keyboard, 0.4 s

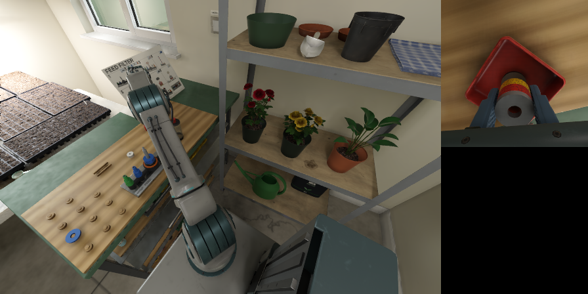R -360 552 717, 0 100 0, -63 1 -78, 41. Base. Camera 1459, 0 75 67, 100 0 0

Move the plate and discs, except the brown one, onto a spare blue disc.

> a11 r23 s56 q1 x40
